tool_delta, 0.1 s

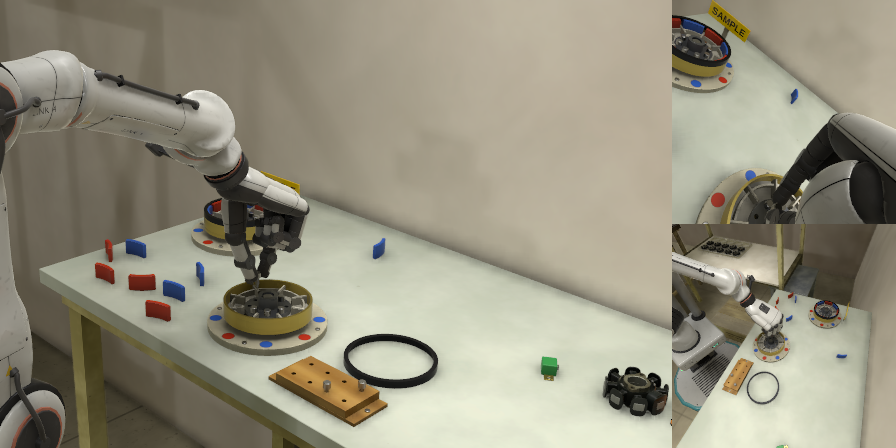R -99 603 1300, 1 100 -1, 67 0 74, 0, tips 21 53 176, 23 80 177, 9 65 89, -14 61 79, -31 60 72. Base. Camera 1544, 1 37 93, 100 -4 0

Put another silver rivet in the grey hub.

R504501517499501501500t501510497i501491497m500500500r500500500l501500500 B500500500
